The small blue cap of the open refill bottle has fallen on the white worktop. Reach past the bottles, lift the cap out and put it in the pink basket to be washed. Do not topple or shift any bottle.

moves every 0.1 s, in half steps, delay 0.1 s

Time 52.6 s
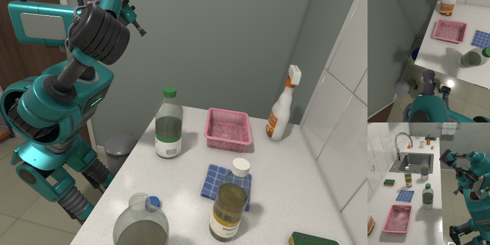C533 R469534436562577516529496404040e459523366

hold
R502500496
R509498488500504500500
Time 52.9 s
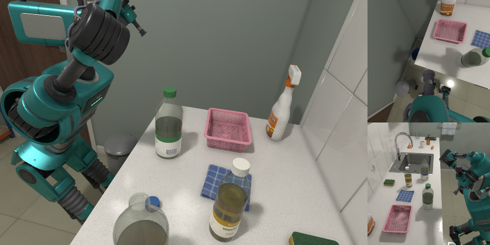C533 R469534436562577516529496404040e459523366

R522498471502508499500
R537496451504512500500e498506453
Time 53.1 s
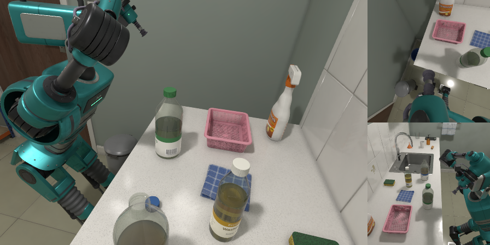C533 R471534433562577514526496404040e459524363

R548496431506516499500e494510434
R555500411506520499500e492516422
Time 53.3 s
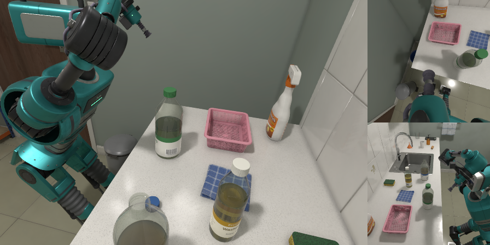C533 R475534428563577513522498403040e459524360

R561508393505524501500e488524410
R562516375506528503500e480530401
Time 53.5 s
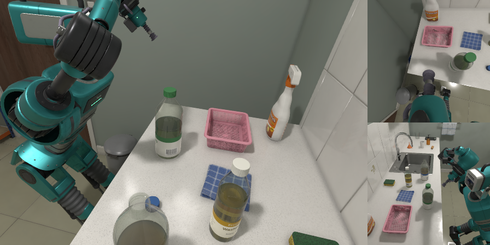C533 R482534417564576509514500401040e458526351

R556524361506530506500e471538397
R549536352507532508500e461546396
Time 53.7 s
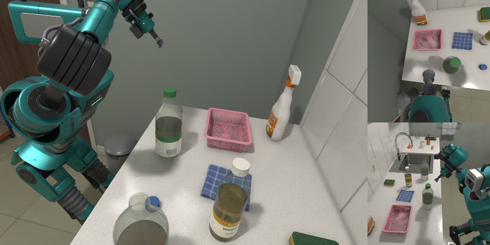C533 R488536403564577505503503400040e456529340

R539548348505532509500e453552398
R526560349506530510500e444558403
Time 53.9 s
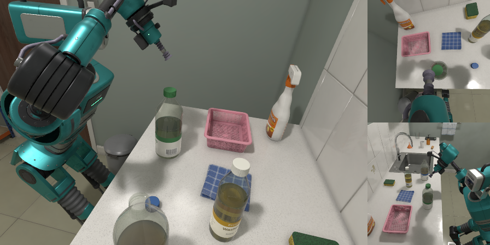C533 R494541386561579499491506401040e452535328

R513568354508530514500e436560412
R499572362506530515500e434560425
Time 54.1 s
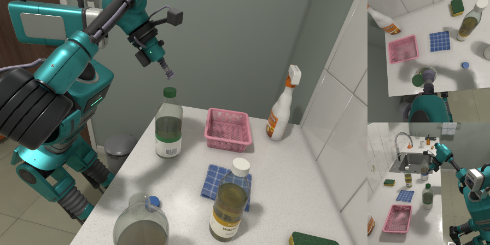C533 R496548369558582495480508402040e446541318

R487572378506526515500e435558438
R481570395506522515500e435550452
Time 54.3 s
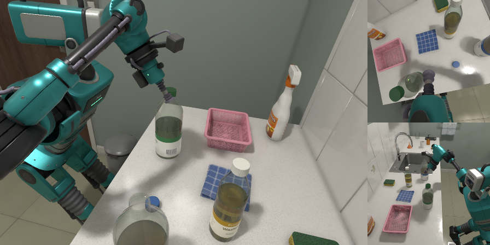C533 R495558351551586491466510406040e435551306

R476564415505520513500e445544465
R476552435506516510500e452538472
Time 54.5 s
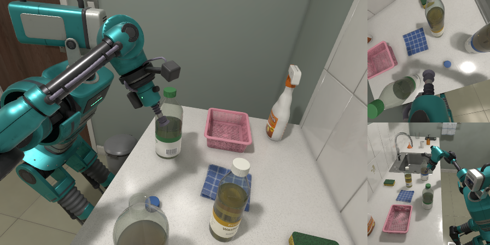C533 R492565341545588489459510409040e428556302

R480540454505512509500e465526483
R486526471e476516491
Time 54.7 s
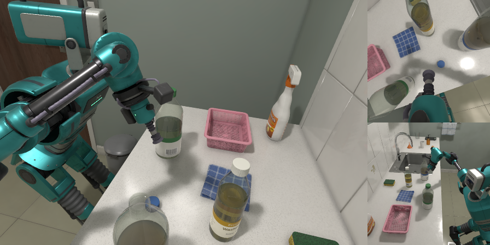C533 R490570336542590489454510412040e424559300

R492512486499504503500
hold
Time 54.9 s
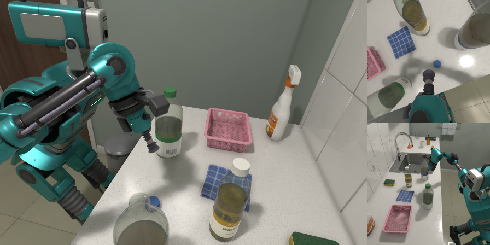C533 R489572334541590488453510412040e422560299

R502500499500500500500
hold
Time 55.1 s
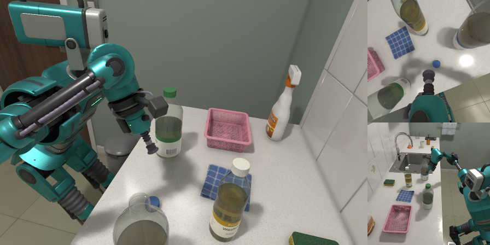C533 R489572334541591488453510412040e422560299

hold
R498532501502500503500
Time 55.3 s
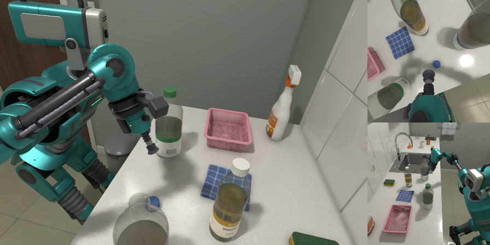C533 R489572334541590488453510412040e422560299

R497566502503500510500
R495590499503500512500
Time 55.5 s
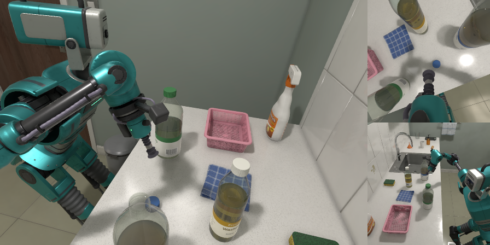C533 R489576334539591489453510412040e422562299

R495602499503502512500
R493606500505502513500
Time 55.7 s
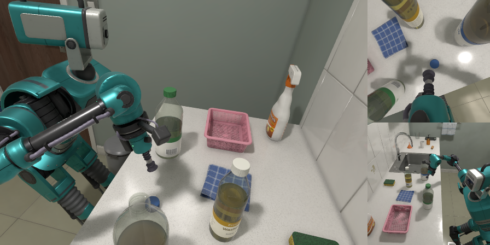C533 R489587334535593490452508413040e421565298

R493602500505500513460e491524496
R496584500504500511500
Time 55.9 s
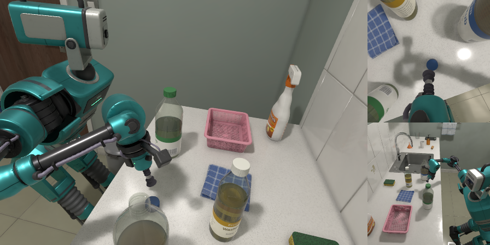C533 R488599334530595491451507413040e420569297

R497564499502500508500
R500544500
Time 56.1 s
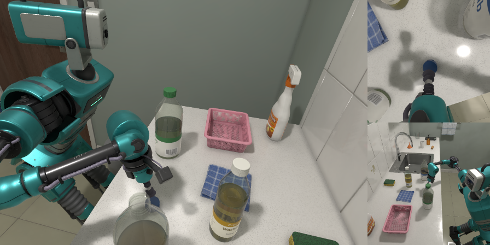C533 R487609334525596493451506413000e419572296

R503530498501500502500
R506520499
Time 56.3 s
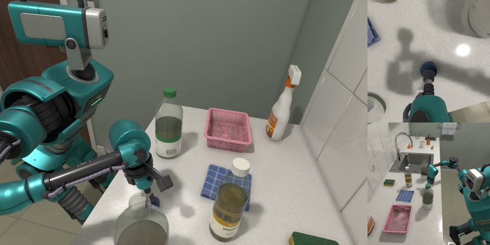C533 R487612334525597493451506413000e419572296

R504516500
R502510499
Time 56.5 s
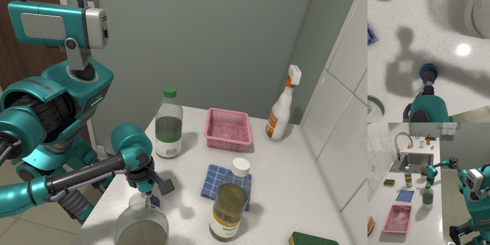C533 R488614334524597493451506413000e420573296

hold
hold
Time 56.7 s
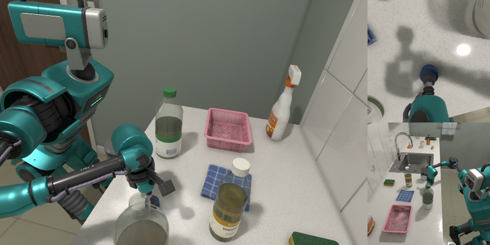C533 R488614334524597493451506413000e420573296

R502492499498500497500
R503478498497500495500
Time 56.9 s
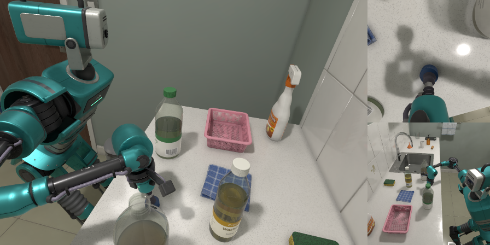C533 R488614334524597493451506413000e420573296

R511460496496500489500
R518452494495500484500
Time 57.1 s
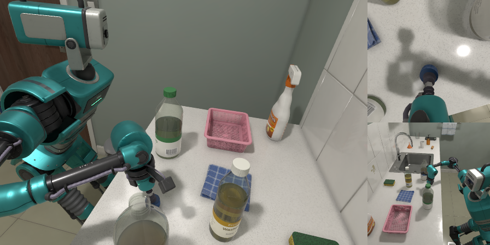C533 R489611333526596492451506413000e420573297

R524456493494500482500
R524466493496500486500
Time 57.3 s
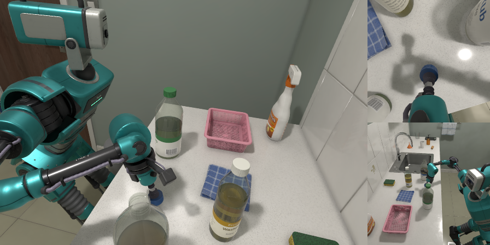C533 R491605333532594491451508413000e420571297

R514480496498500492500
hold
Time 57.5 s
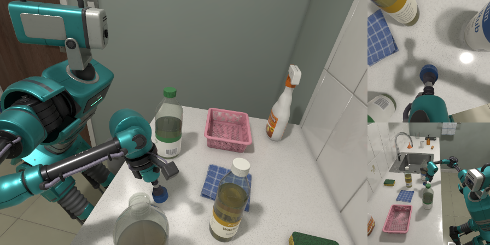C533 R494602332536593489452509413000e421570297

hold
hold
R516492516
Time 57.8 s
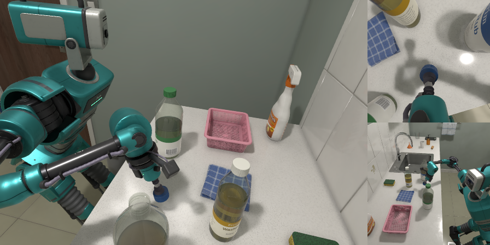C533 R494602332537592489452509413000e421570297

R532480532501498497500e542478513
R547470545500496496500
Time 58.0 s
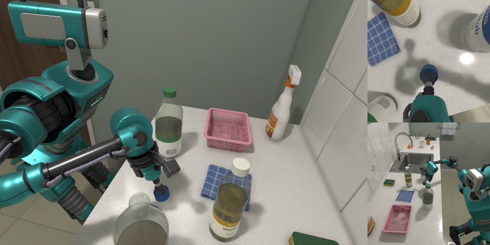C533 R495601333537592489452509413000e423570297

R554462554499494494500
R560458560498490492500
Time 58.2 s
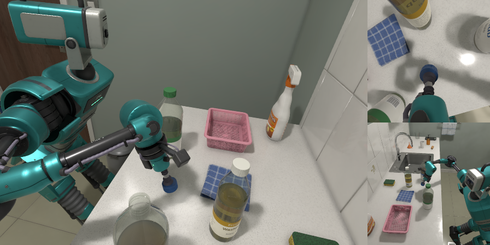C533 R500598338538592490453509412000e429567299

R564456563497488490500
R563458565498484492500
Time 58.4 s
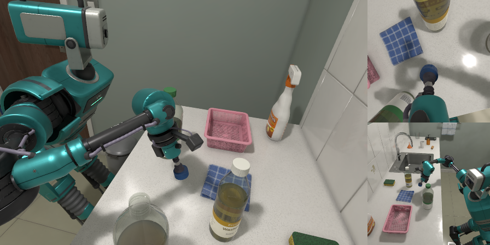C533 R508592346541591491458510410000e441562305

R562460568499482494500
R562466571499480494500e562474552
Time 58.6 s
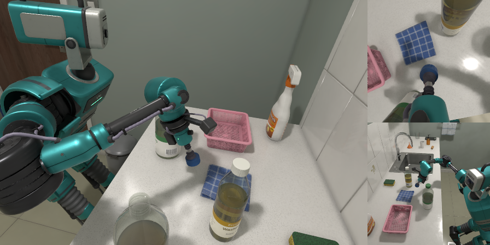C533 R514588352543590492462510408000e445561308

R561472573500480493500e556476553
R558478577501478495500
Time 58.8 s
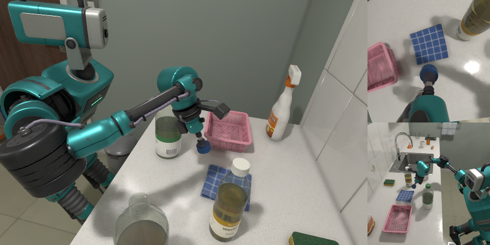C533 R521585360544590495469510405000e452558314

R558488580500474496500
R555500584500472496500
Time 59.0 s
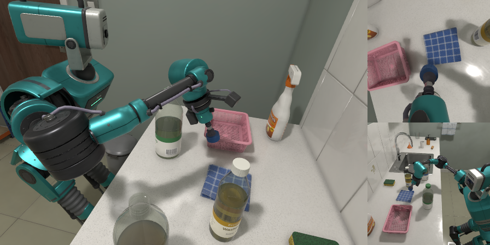C533 R527582368546589499477511403000e458556320

R549512585501474495500
R543526586501474495500
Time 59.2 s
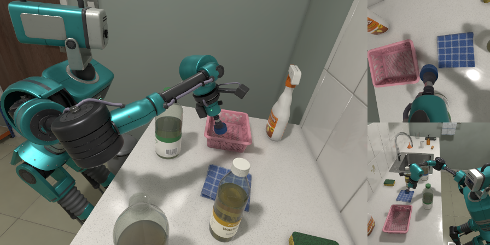C533 R533582378546589504488510401000e464556327

R539538584501474495500
R533550578501474497500
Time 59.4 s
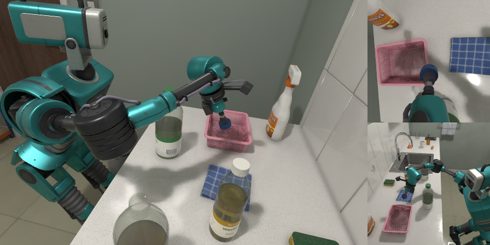C533 R538584387547588509497511401000e470558334

R528558572501476497500
R522564561500482500500
